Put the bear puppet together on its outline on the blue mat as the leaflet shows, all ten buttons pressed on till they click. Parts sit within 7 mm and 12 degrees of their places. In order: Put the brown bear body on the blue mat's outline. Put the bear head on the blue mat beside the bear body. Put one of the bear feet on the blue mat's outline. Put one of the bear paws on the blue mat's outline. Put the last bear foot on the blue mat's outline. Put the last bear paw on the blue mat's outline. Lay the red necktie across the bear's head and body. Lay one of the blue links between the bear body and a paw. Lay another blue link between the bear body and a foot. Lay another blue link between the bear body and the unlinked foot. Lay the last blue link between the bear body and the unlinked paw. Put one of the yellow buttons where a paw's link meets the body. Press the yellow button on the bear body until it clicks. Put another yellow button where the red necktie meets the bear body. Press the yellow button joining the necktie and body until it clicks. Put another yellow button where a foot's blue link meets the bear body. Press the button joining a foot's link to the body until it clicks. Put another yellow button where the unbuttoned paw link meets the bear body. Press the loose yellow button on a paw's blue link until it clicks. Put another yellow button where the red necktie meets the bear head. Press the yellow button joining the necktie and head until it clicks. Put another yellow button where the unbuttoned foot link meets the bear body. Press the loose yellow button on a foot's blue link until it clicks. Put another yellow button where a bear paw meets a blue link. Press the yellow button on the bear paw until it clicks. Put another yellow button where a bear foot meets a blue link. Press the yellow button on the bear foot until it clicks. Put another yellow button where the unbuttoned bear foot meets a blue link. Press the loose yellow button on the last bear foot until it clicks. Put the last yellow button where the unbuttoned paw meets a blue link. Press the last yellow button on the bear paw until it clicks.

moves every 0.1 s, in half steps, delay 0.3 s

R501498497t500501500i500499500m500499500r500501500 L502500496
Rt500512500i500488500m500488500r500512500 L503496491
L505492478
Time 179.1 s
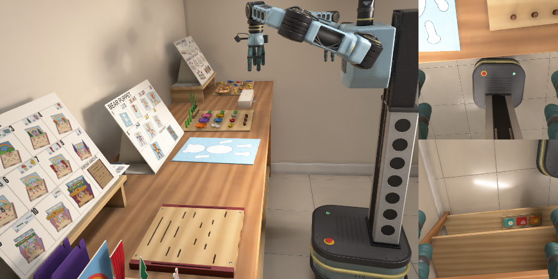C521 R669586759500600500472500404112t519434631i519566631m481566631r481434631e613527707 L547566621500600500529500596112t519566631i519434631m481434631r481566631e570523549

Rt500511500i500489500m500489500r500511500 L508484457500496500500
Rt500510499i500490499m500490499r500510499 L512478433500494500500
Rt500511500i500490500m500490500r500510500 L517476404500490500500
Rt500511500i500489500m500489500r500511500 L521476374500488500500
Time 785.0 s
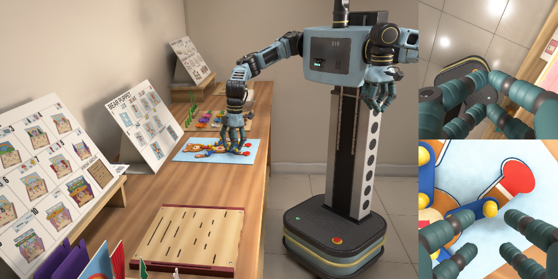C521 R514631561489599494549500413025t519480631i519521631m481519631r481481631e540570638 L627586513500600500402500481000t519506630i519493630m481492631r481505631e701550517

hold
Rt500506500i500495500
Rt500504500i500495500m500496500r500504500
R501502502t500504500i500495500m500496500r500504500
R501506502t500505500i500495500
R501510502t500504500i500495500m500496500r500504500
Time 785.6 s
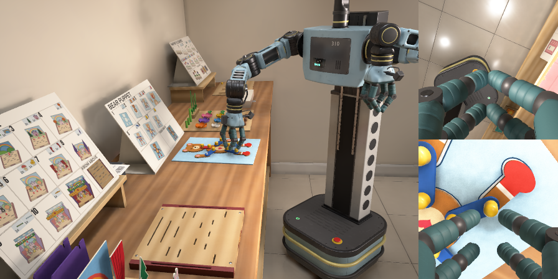C521 R514631561489599494549500413014t519486631i519516631m481516631r481484631e540570639 L627586513500600500402500481000t519506630i519493630m481492631r481505631e701550517

R502512503t500504500i500495500m500496500r500504500 Lr500497498
R502512503t500505500i500495500
R500510504i500495500m500496500r500504500
Ri500495500m500496500r500504500 Li500504499
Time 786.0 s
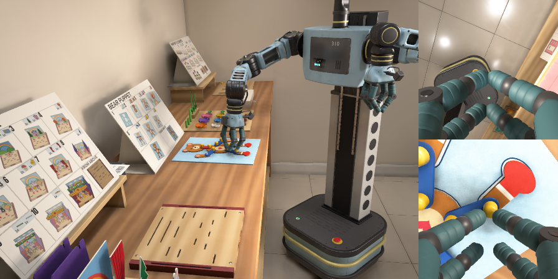C521 R514632561489599494549500413004t519491631i519511631m481512631r481488631e540570638 L627586513500600500402500481000t519506630i519493630m481492631r481505631e701550517

R499508503
R499504503m500496500r500504500
R499496503t500506497i500492496m500495497r500505497
R498492504t500511495i500485493m500488494r500512494
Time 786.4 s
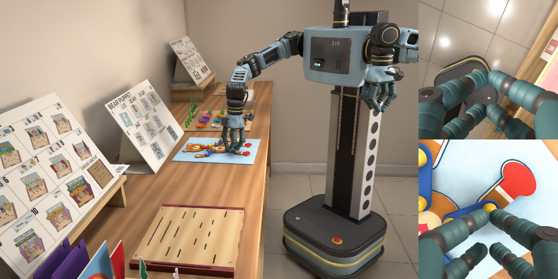C521 R514633561489599494550500413000t519493632i519509632m481508631r481492631e540570638 L627586513500600500402500481000t519506630i519493630m481492631r481505630e701550517

Rt500514493i500480489m500483491r500517491
Rt500510495i500485492m500488494r500512494
R500496504t500505498i500491496m500494497r500506497
R502496503t500506498i500490496m500493497r500507497
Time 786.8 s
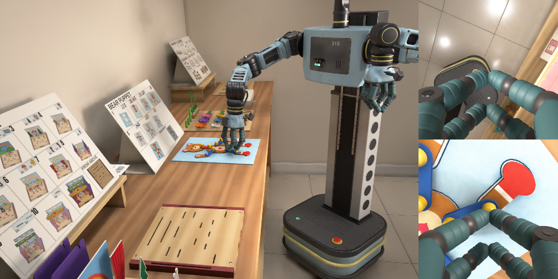C521 R514632561490599494550500413000t519495631i519507631m481506630r481494630e540570638 L627586513500600500402500481000t519507630i519493631m481492631r481505630e701550517

Rt500507497i500488495m500492496r500508496
Rm500491496r500509496
R501494502t500502498i500493496m500496498r500504498
R501488502t500493500i500504499m500505500r500494500
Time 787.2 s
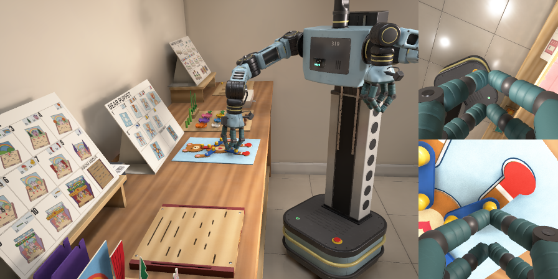C521 R514632561489599494549500413000t519496631i519507631m481506630r481494630e540570639 L627586513500600500402500481000t519507630i519493631m481492631r481505630e701550517

R501474502t500487500i500511500m500512501r500488501
R502462503t500488500i500511500m500512501r500488501
R500456504
R499458503t500496500
R499470503
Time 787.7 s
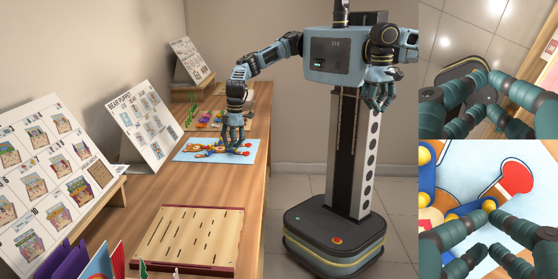C521 R514630561489599494549500413004t519490631i519510631m481510630r481490630e540569639 L627586513500600500402500481000t519507630i519493631m481492631r481505630e701550517

hold
R502492503
hold
hold
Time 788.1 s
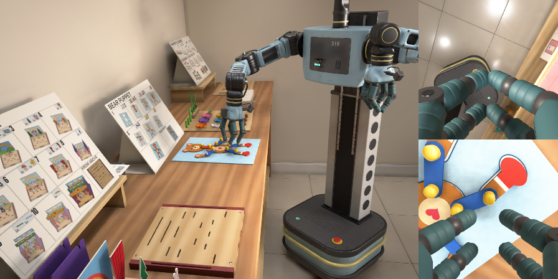C521 R514624561489599494550500413020t519482631i519518631m481518631r481481631e538567639 L627586513500600500402500481000t519507630i519493631m481492631r481505630e701550517

hold
B499499500
B494495500
B488489500
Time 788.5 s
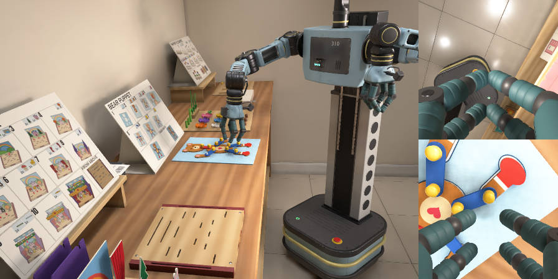C521 R514623561489599494549500413021t519481631i519518631m481519631r481481631e538566639 L627586513500600500402500481000t519507630i519493631m481492631r481505630e701550517

B482483500
R501496509 B476478501
B469473501
B464468501
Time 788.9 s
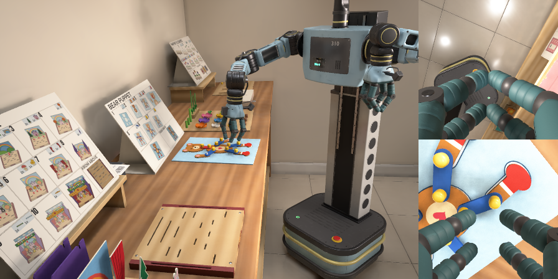C521 R515623565489599494549500413021t519481631i519518631m481519631r481481631e539566643 L628586517500600501402500481000t519507630i519493631m481492631r481505630e702550521

B460463500
B456460500
Li500503498 B453457501
Lr500496499 B450455501
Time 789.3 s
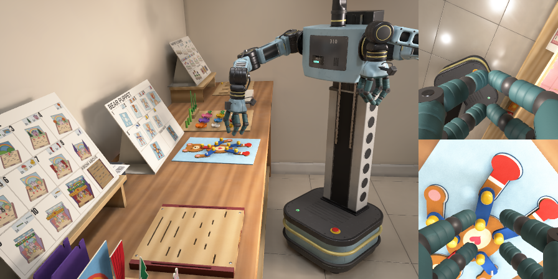C521 R519623583489599494550500413021t519481631i519518631m481519631r481481631e543566659 L632586535500600500402500481000t519507630i519493631m481492631r481505630e706550537

B448453501
B447452501
B447451501
B447452501
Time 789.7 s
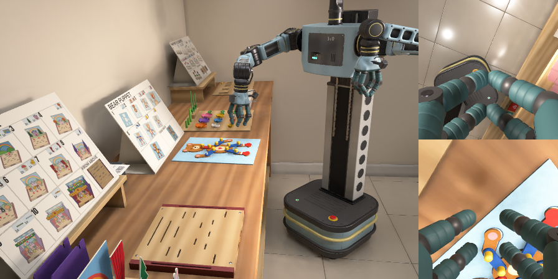C521 R525623610489599494550500413021t519481631i519518631m481519631r481481631e548566684 L638586562500600500402500480000t519506630i519493630m481492631r481505630e711550563

B448453501
B451455501
B454458500
B457461500
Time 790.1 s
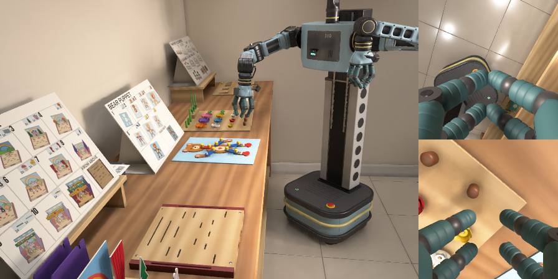C521 R531623640490599494550500413021t519481631i519518631m481519631r481481631e555566714 L645586592500600500402500480000t519506630i519493630m481492631r481505631e718550593

B461465501
B466469501
B471474500
B477479500
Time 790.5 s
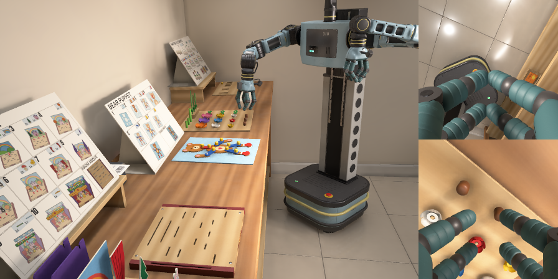C521 R537623665489599494550500414021t519481631i519518631m481519631r481481631e561566740 L651586618500600500402500480000t519506630i519493630m481492631r481505631e724550620

B483484501
B489490501
hold
Lr500497498
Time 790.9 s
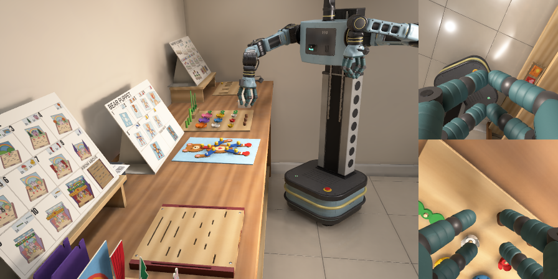C521 R540623680489599494550500414021t519481631i519518631m481519631r481481631e564566757 L654586633500600500402500480000t519506630i519493630m481492631r481505631e728550636

hold
hold
hold
hold
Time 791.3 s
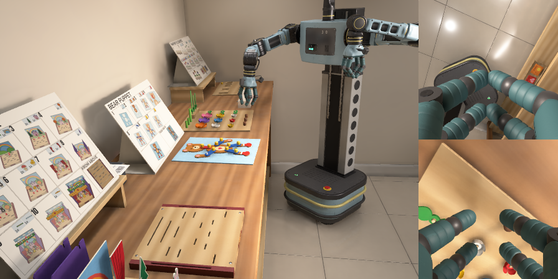C521 R541623682490599494550500414021t519481631i519518631m481519631r481481631e565566760 L655586635500600500402500480000t519506630i519493630m481492631r481505630e729550640

hold
hold
R501498516
R503494534
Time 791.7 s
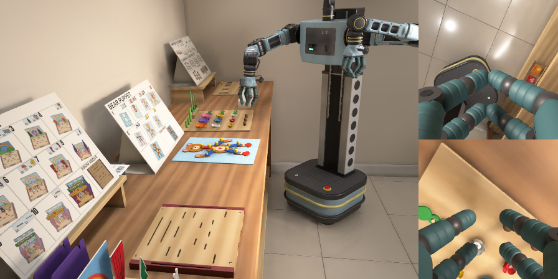C521 R541623682489599494550500414021t519481631i519518631m481519631r481481631e565566760 L655586635500600500402500480000t519506630i519493630m481492631r481505630e729550640

R502490565
R504488595498502501500
R504486628
R507486655
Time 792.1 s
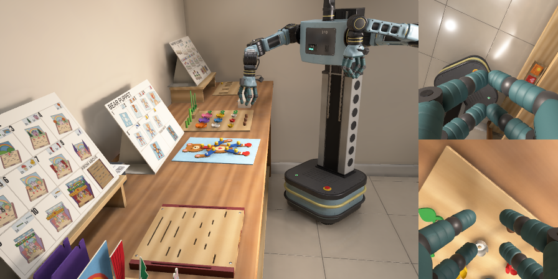C521 R541623685489599494550500414021t519481631i519518631m481519631r481481631e564567762 L655586635500600500402500480000t519506630i519493630m481492631r481505630e729550640

R506486672500502500500
R504488680501502502500
R504488683
R504492683503502501500
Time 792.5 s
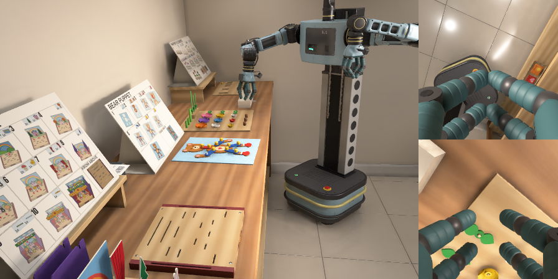C521 R541620704488599492550499413021t519481631i519518631m481519631r481481631e557568782 L655586635500600500402500480000t519506630i519493630m481492631r481505630e729550640

R504494683502502499500
R501496683502502499500
R501498683502504499500
R498498682501504502500
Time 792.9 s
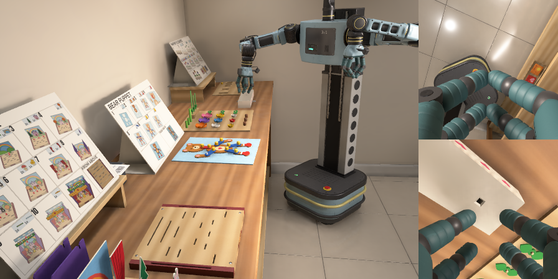C521 R541619733486599492549500413021t519481631i519518631m481519631r481481631e558566810 L655586635500600500402500480000t519506630i519493630m481492631r481505630e729550640

R498500682
R495500681 Li500504499
R495502681500502500500e626428593
R493504681
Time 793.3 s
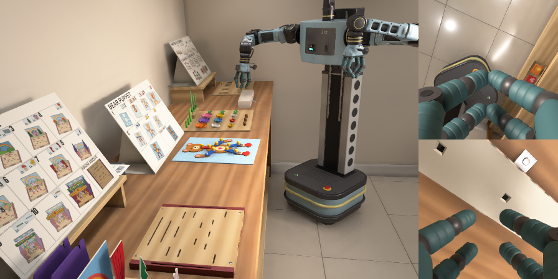C521 R541618762485599492547499412021t519481631i519518631m481519631r481481631e569558837 L655586635500600500402500480000t519506630i519493630m481492631r481505630e729550640

R490506680499504503500
R487508680
R484508679
R484510679501502502500e577474517
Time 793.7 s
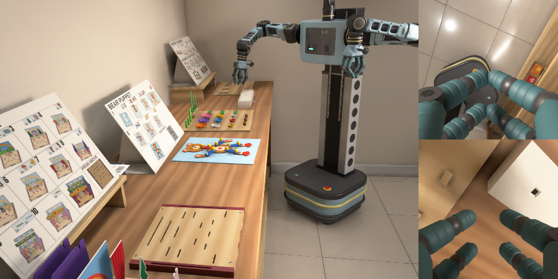C521 R539619791485598491547499412021t519481631i519518631m481519631r481481631e589546854 L655586635500600500402500480000t519507630i519493631m481492631r481505630e729550640

R480512679499502503500e562486512
R479514678499502503500e547502510
R473516677500504504500
R468520675
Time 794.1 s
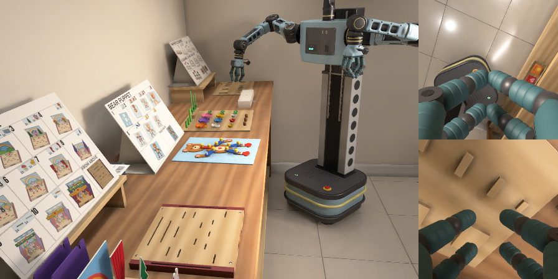C521 R536621820484598491545499411021t519481631i519518631m481519631r481481631e606539859 L655586635500600500402500480000t519507630i519493631m481492631r481505630e728550640

R462522674
R456526668502502503500e466536498
R454526651e452546495
R456524628502502503500
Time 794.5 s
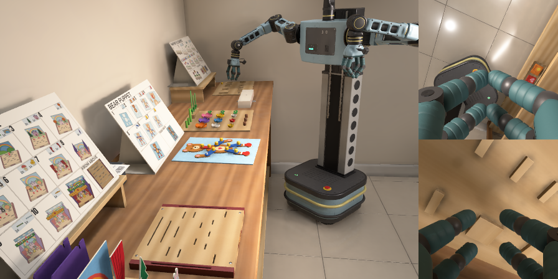C521 R531624848482598490544499410021t519481631i519518631m481519631r481481631e611540861 L655586635500600500402500480000t519507630i519493631m481492631r481505630e729550640

R462520596 Lr500496499
R471514566
R479508537
R488504518
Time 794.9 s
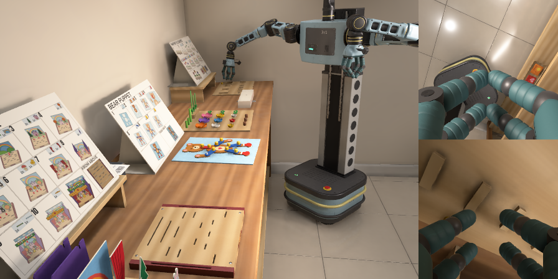C521 R524628872481598490543499410021t519481631i519518631m481519631r481481631e605546860 L655586636500600500402500480000t519507630i519493631m481492631r481505630e729550640

hold
R499500503 Li500503498
hold
hold
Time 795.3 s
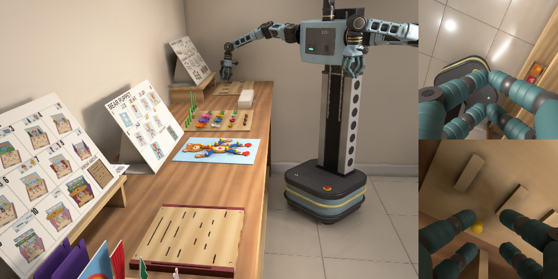C521 R520630879481598490543500410021t519481631i519518631m481519631r481481631e598549858 L655586635500600500402500480000t519507630i519493631m481492631r481505631e728550640

hold
Li500503499
hold
R502498496
hold
R502498496
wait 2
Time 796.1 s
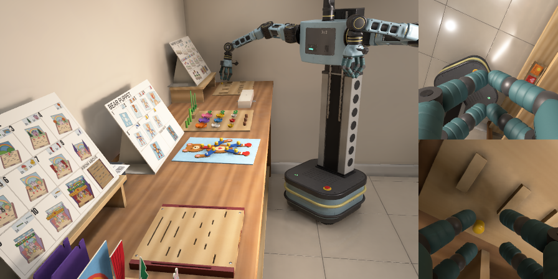C521 R520630879480598491543500410021t519481631i519518631m481519631r481481631e598549858 L655586635500600500402500480000t519506630i519493630m481492631r481505631e728550640

hold
R500498500 Lr500497498
R496498500
R490500499
R487500499 Li500504499
R487500499
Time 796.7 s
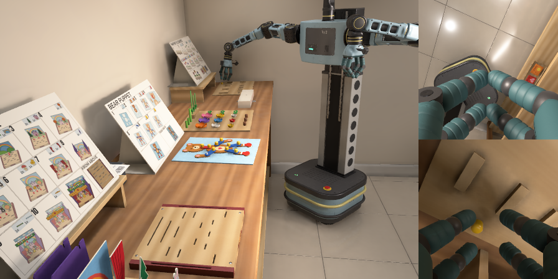C521 R520630878480598491543500410021t519481631i519518631m481519631r481481631e598549858 L655586635500600500402500480000t519506630i519493630m481492631r481505630e728550640

R487500499
R487502499
R487502499
R486502500
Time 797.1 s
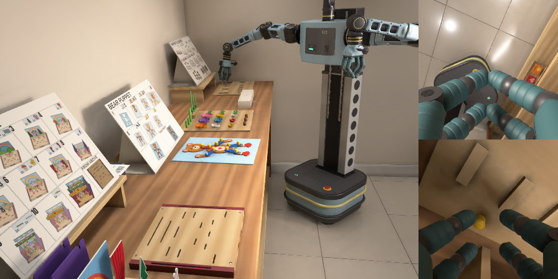C521 R518630878480598491543500410021t519481631i519518631m481519631r481481631e596550857 L655586635500600500402500480000t519507630i519493631m481492631r481505630e728550640

R486500500
R486502500
R488502500
R488504500
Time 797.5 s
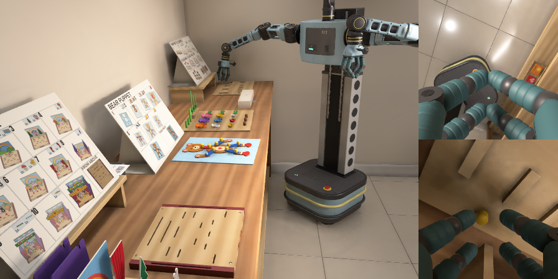C521 R516630878481598491543500410021t519481631i519518631m481519631r481481631e593551856 L655586635500600500402500480000t519507630i519493631m481492631r481505630e728550640

R487506499
R487506499
R490508499
R494510499
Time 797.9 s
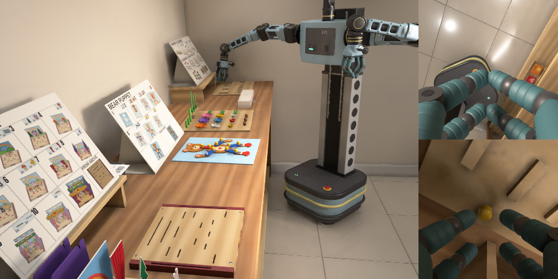C521 R513631878481598491543500410021t519481631i519518631m481519631r481481631e591552855 L655586635500600500402500480000t519507630i519493631m481492631r481505630e728550640

R496512498
R498512497
R497512499
R497512499
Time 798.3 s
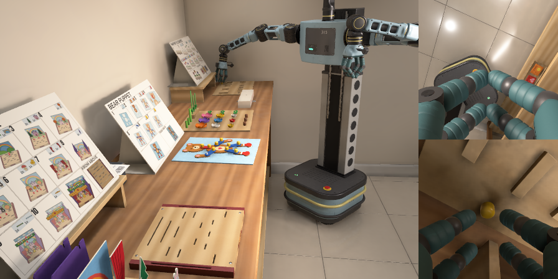C521 R511633878480598491543500410021t519481631i519518631m481519631r481481631e588553853 L655586635500600500402500480000t519507630i519493631m481492631r481505630e728550640

R499512498
R499508498
hold
hold
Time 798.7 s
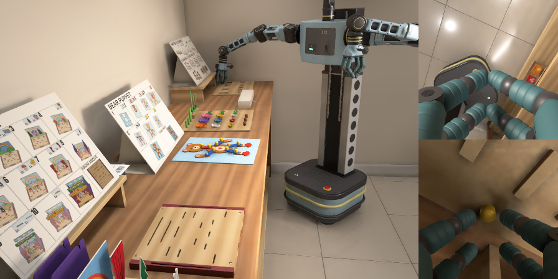C521 R511635878481598491543500410021t519481631i519518631m481519631r481481631e586554852 L655586635500600500402500480000t519507630i519493631m481492631r481505630e728550640

hold
R503500501t500503500i500497500m500496500r500504500
Rt500504500i500496500m500495500r500505500
Rm500495500r500505500
R502502503t500505500i500495500m500494500r500505500
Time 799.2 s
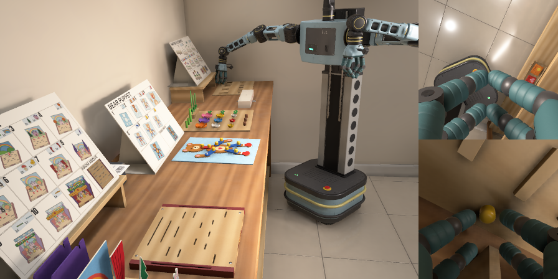C521 R510636878480598491543500410021t519481631i519518631m481519631r481481631e585554852 L655586635500600500402500480000t519507630i519493631m481492631r481505630e728550640

R502502503t500504500i500495500m500495500r500505500
Rt500504500i500494500m500495500r500505500
Rt500505500i500499499m500494500r500505500
Rt500499500i500499499m500495500r500505500
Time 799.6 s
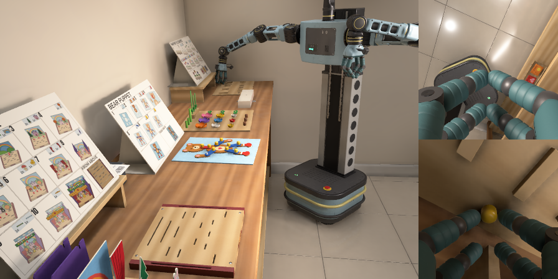C521 R511636877481598491543500410015t519486631i519517631m481513631r481487631e585554852 L655586635500600500402500480000t519507630i519493631m481492631r481505630e728550640

Rt500499500m500495500r500505500
Rt500503499i500493498m500497498r500503498
Rt500505499i500491498m500495497r500505497
hold
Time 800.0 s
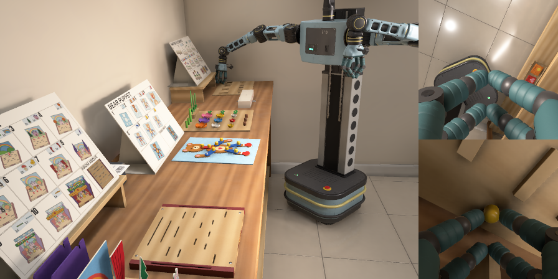C521 R511636878481598491543500410013t519489631i519518631m481507631r481492631e585554851 L655586635500600500402500480000t519507630i519493631m481492631r481505630e728550640

hold
R501500502 Lr500496499
hold
hold
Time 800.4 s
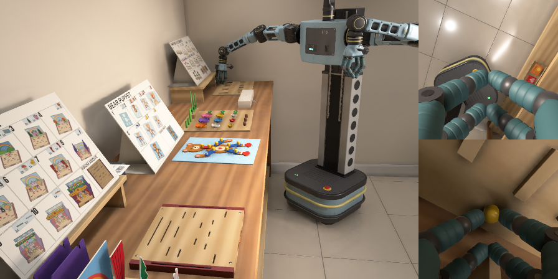C521 R511636878481598491543500410011t519490631i519517631m481506630r481493630e585554852 L655586635500600500402500480000t519507630i519493631m481492631r481505630e728550640

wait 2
R503496501
R504492502
R507484503
R512476504i500493498m500497499r500503499
R524472504 Li500503498
R533470503
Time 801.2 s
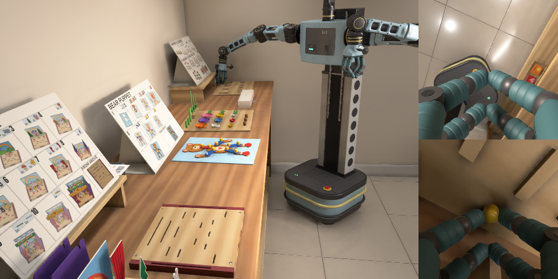C521 R511635878481598491543500410011t519489631i519516632m481506630r481493630e586554852 L655586635500600500402500480000t519507630i519493631m481492631r481505631e728550640

R537474502
R532478501
R522486500 Li500503499
hold
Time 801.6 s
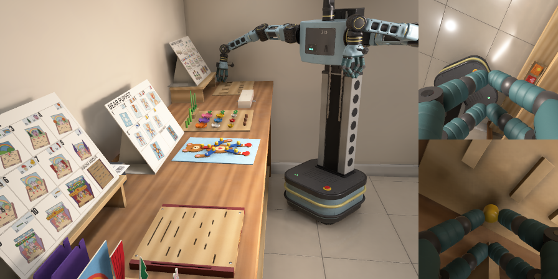C521 R513632878480598491543500410011t519489631i519516632m481506631r481493631e590552855 L654586635500600500402500480000t519506630i519493630m481492631r481505631e728550640

R504496500
hold
Lr500497498
hold
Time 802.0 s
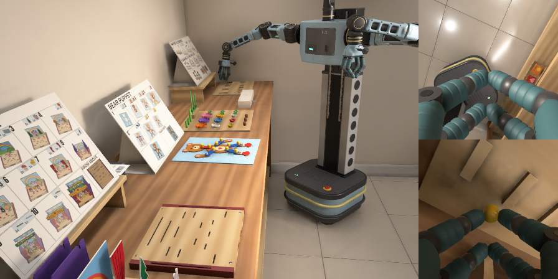C521 R517629879480598491543501410011t519489631i519516632m481506631r481493631e595550857 L655586635500600500402500480000t519506630i519493630m481492631r481505631e728550640

R506498494
R508498483e514502507 Lr500497499
R517498463 Li500504499
R527498438
R538496411
R547496384
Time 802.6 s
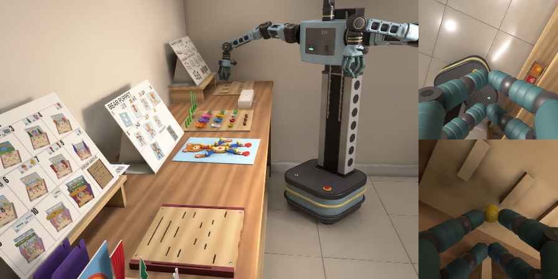C521 R517629878480598491543500410011t519489631i519516632m481506631r481493631e596550857 L655586635500600500402500480000t519506630i519493630m481492631r481505630e728550640

R552494374e553468511
R549496376
R543496396
R533498422
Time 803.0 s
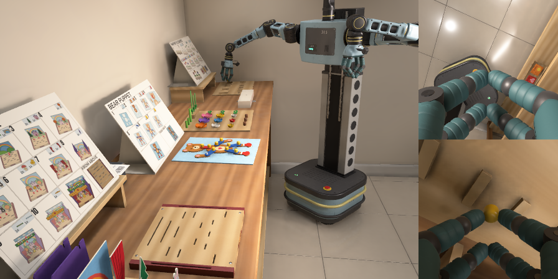C521 R522629866480598492543501410011t519489631i519516632m481506631r481493631e603546860 L655586636500600500402500480000t519507630i519493631m481492631r481505631e728550640

R521498448t500504498m500496498r500504498
R512498471497500499500
R507498486i500494498m500497498r500503498
hold
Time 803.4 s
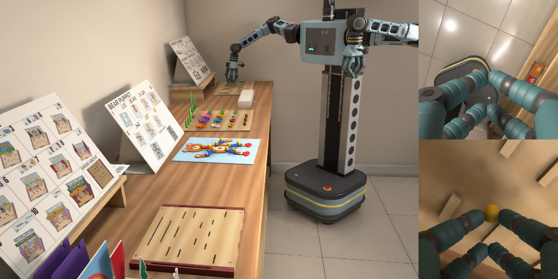C521 R529629848480598492543501410011t519489631i519516632m481506631r481493631e609542861 L655586635500600500402500480000t519507630i519493631m481492631r481505631e728550640

hold
hold
hold
R500494488 Lr500496498
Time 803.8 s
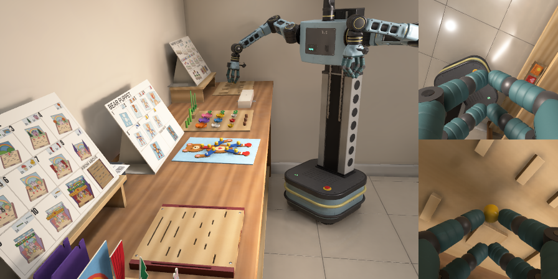C521 R531628844480598491543500410011t519489631i519516632m481506630r481493630e609541861 L655586635500600500402500480000t519507630i519493631m481492631r481505631e728550640

R497484473
R495470448
R494458423
R490450392500498500500e475502495
R486448367e462510493
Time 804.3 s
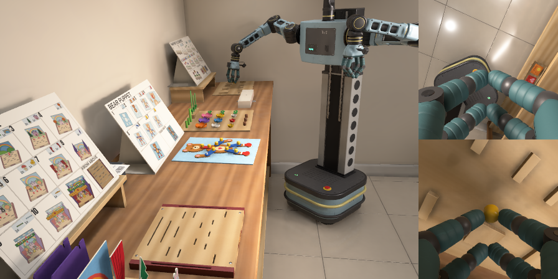C521 R531628843480598491543500410011t519489631i519516632m481506630r481493630e609541861 L655586635500600500402500480000t519507630i519493631m481492631r481505630e728550640

R483458347e442520487
R482470335498498501500
R482482331 Li500503498
R483488330498496501500
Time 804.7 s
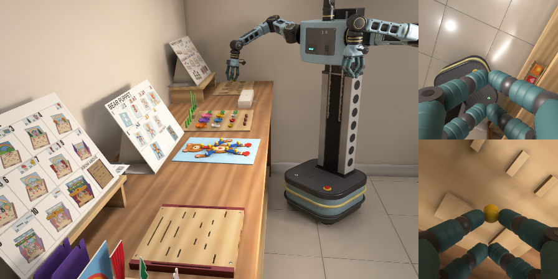C521 R529621828481598491543500410011t519490631i519516632m481506630r481493630e606540860 L655586635500600500402500480000t519507630i519493631m481492631r481505630e728550640

R483492330
R485494329 Lr500497499
R484496327498498501500
R484498327
